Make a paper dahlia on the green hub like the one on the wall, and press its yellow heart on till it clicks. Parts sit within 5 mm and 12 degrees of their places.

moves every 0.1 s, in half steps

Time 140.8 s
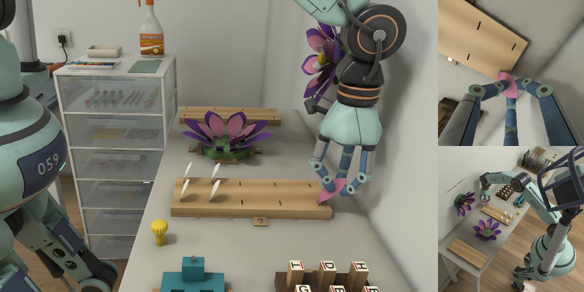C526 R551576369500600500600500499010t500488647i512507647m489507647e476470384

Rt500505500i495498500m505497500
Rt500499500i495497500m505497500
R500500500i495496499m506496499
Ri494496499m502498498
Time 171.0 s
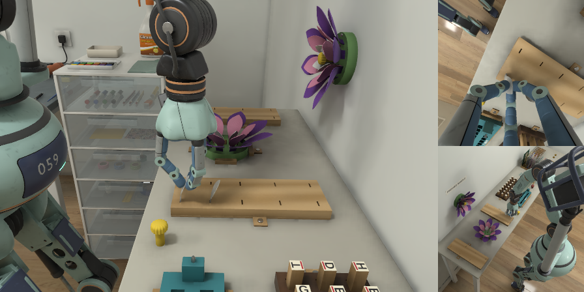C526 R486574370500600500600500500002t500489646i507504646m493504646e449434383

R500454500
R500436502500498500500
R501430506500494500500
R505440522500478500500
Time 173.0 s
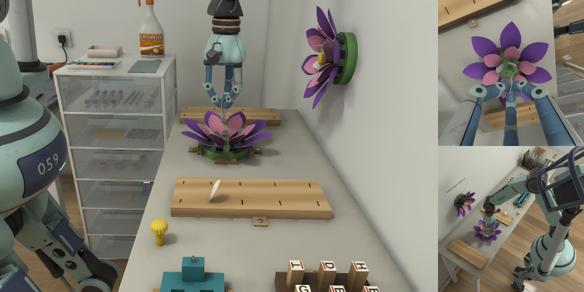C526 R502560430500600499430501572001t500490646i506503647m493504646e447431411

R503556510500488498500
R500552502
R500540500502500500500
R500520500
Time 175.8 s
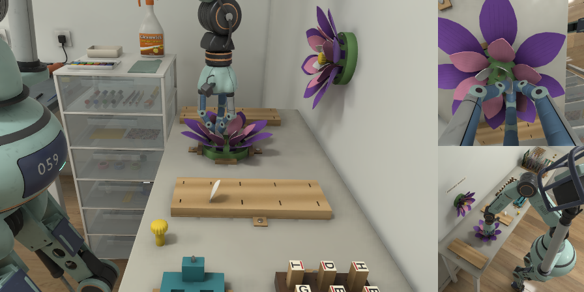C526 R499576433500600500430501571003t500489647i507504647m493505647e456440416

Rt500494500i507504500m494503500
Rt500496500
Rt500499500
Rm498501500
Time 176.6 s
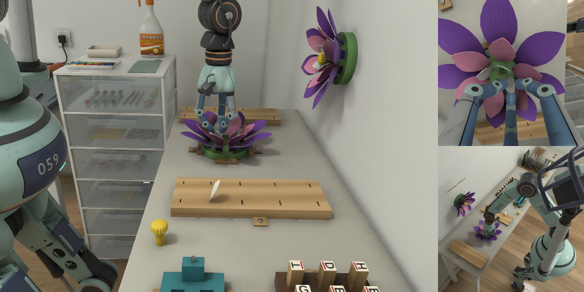C526 R498574434500600500430501571016t500484646i514508647m486508646e453438416

R491456505500502500500
R494454499500506502500
R500462482500520502500t500497500i502501500m497502500
R503474461500540500500
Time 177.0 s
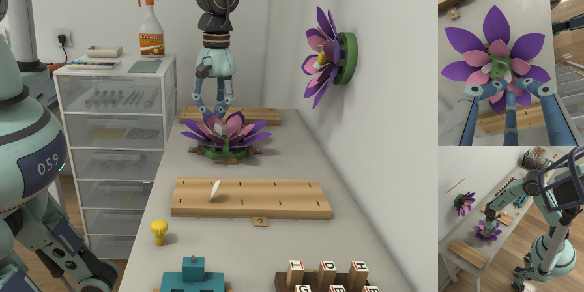C526 R498566433500600500435500576017t500484646i515509647m486508646e449433414

R501486443500558500500
R501492429500574500500
R501496419500582500500
R503500417500584500500
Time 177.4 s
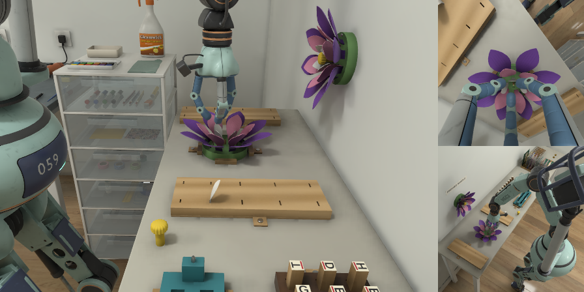C526 R498564418500600500483500598022t500481647i516509647m483510646e447431406

R503500417500586500500
R501500417500586500500
R501500417500586500500
R503500419500586500500
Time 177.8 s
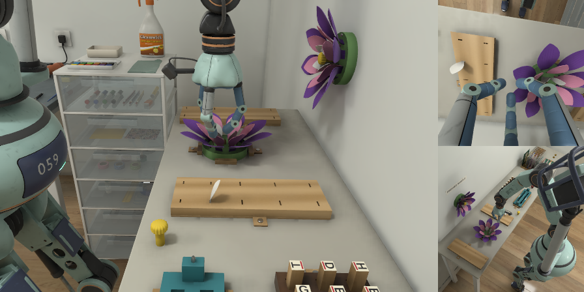C526 R498564400500600500546500589022t500481647i516509647m483510646e447430398

R503500417500586500500
R501502417498584502500
R501502419498584502500
R502502425500580500500
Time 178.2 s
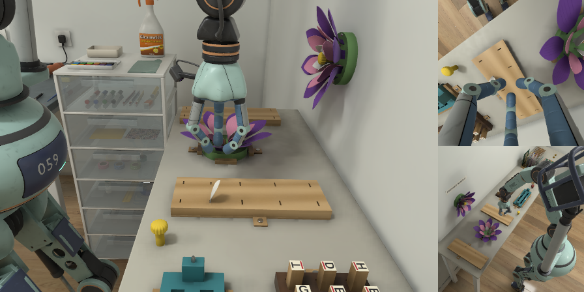C526 R499564380499600500594501535022t500481647i516509647m483510646e448432388

R501504433500570498500
R501508447498554500500
R502514467498534500500
R502526486500516500500
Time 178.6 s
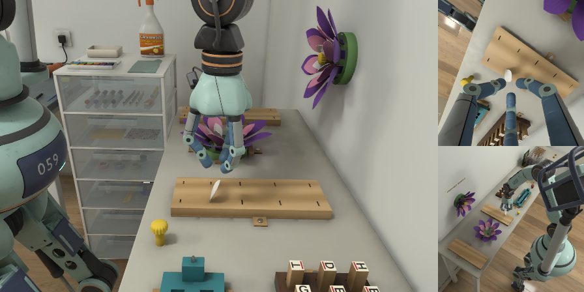C526 R499566370499600500600501501022t500481647i516509647m483510646e449434385

R501524496
R500512500
hold
hold
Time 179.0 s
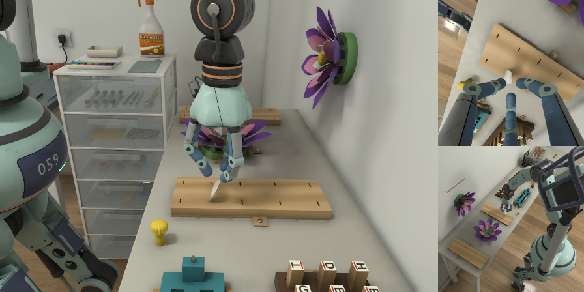C526 R499569370500600500600500500022t500481647i516509647m483510646e451435384

hold
hold
R498512500
R498522500498500498500
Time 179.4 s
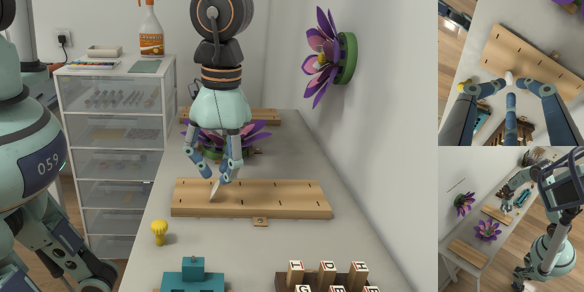C526 R499571370500600500600500500022t500481647i516509647m483510646e452436384

R500526500
R500524502t500505500i495497500m504498500
R500520500
R500514500t500505500i495497500m504497500
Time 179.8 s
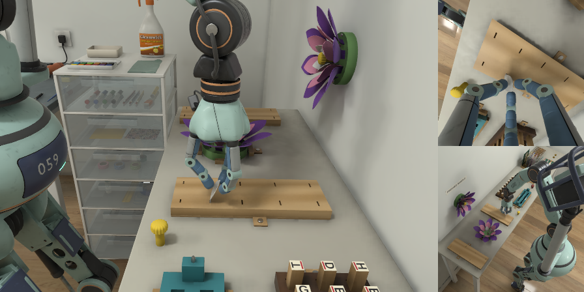C526 R499576370500600499600500500014t500486647i512507647m486508647e454439383

R500510500t500505500i495497499m504497500
Rt500505500i495497500m504497500
R500502500t500505500i495497500m505498500
Rt500500499i495497500m505498500
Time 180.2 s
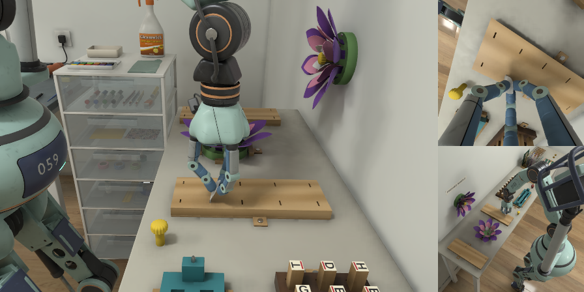C526 R499577370500600499600500500004t500490647i508505647m491505647e455439383

Rt500499500i499499500m505497500
Ri500500499m505497500
R500500500t500504499i495497497m503498498
R500496500m503498497
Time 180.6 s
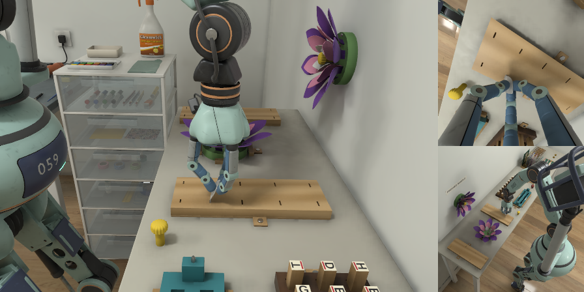C526 R499576370500600499600500500002t500489647i507504647m493504647e455439383

R500492500i494496497
R500486500
R500474500
R500458500
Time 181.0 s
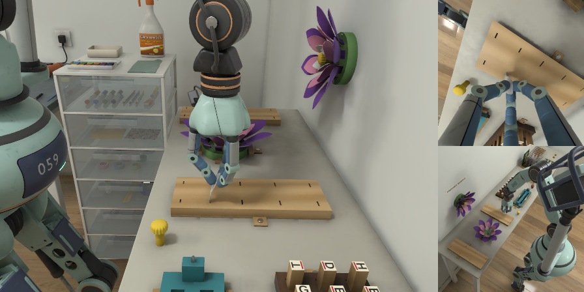C526 R499572370500600499600500500001t500490647i506503647m493504647e453437384

R498448502
R499444506500498500500
R503454524500490502500
R506466546500482502500
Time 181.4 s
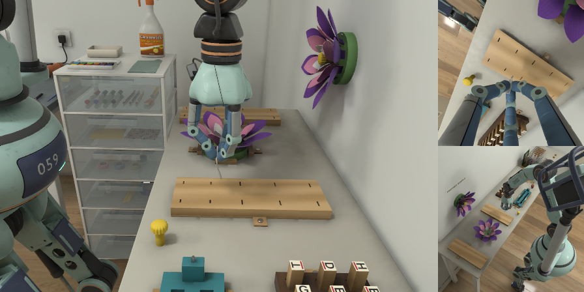C526 R500560375500600499600500507001t500490647i506503647m493504647e445430388

R510480571500472500500
R510490593500466500500
R512494607500460500500
R513498609500460502500
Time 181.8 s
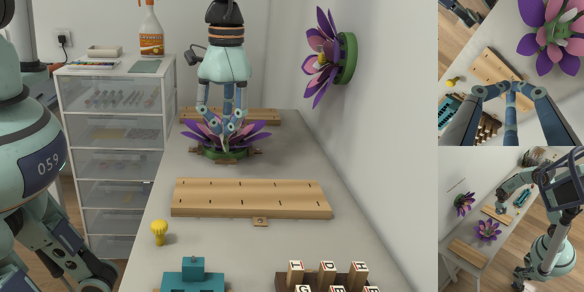C526 R502559397500600499594501535001t500490647i506503647m493504647e446430398

R513500609502460502500
R512502607502458500500
R512502607502458500500
R512504603500462500500
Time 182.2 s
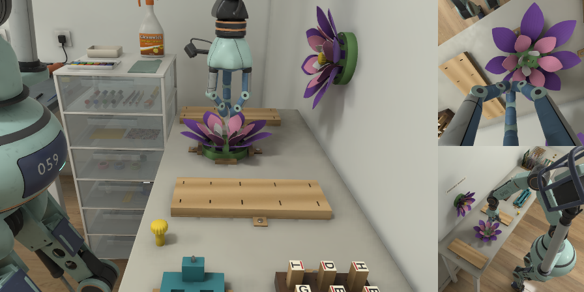C526 R504559418500600499581501559001t500490647i506503647m493504647e447431405

R510512587500468500500
R509520567502476500500
R505532538502486500500
R502542514502494500500
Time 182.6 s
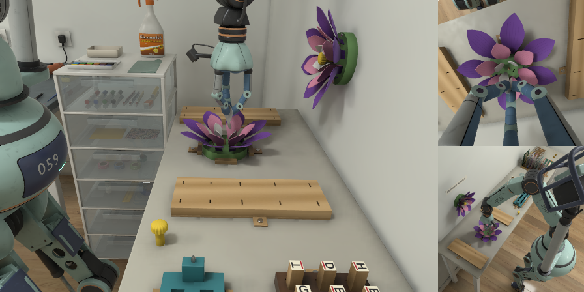C526 R506565430500600499570501571001t500490647i506503647m493504647e451435412

R501542504
R500534500
R500518498500500500500
R500506498
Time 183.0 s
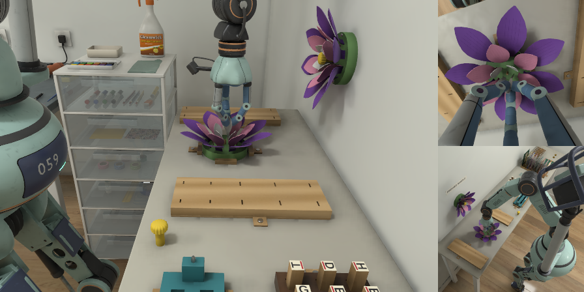C526 R506571430500600499570501571001t500490647i506503647m493504647e455439414

R500500500
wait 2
R498504502500502498500
R497510504499502496500
R498512502
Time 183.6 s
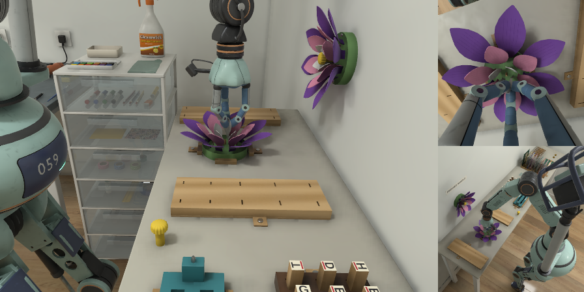C526 R505572431501600499571500571001t500490647i506503647m493504647e455439414

R500510500
R507506505
R511502511
R512502515
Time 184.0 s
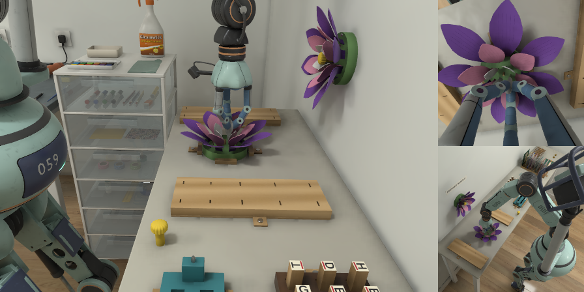C526 R507573433501600499571500571001t500490647i506503647m493504647e457440415

R512504513
R507508507
R503512504
R502514502
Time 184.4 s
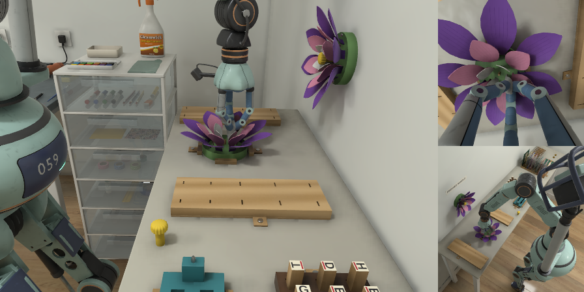C526 R508575434501600499571500571001t500490647i506503647m493504647e458442416

R500512500
R500506500
R500502500
hold
hold
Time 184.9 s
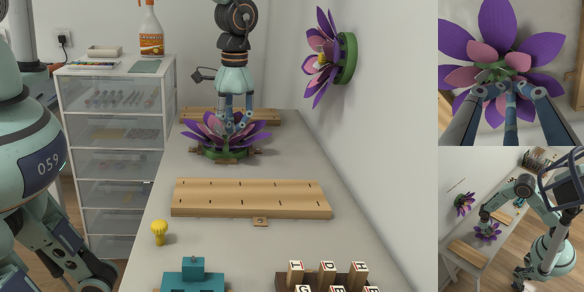C526 R508576434501600499571500571001t500490647i506504647m493504647e459443416

Rt500502499i498498499m502499499
Rt500499500i499500500m501500500
Rt500498500i502501500m498501500
Rt500496500i504502500m496502500
Rt500493500i507504500m494503500
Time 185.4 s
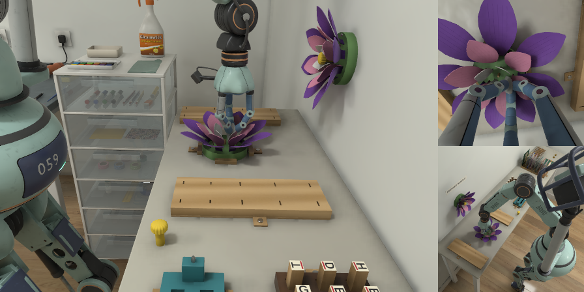C526 R508576434501600499571500571007t500487647i508505647m490505647e459443416

Rt500495500i506504500m495503500
Rt500499500
Ri503502500
hold
R500498502i502501500
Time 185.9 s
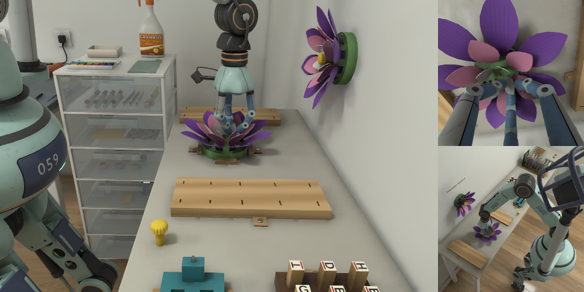C526 R508576434501600499571500571015t500484647i513508647m486508647e459443416

R503488504
R507470507
R507460507
R504458501i499500500
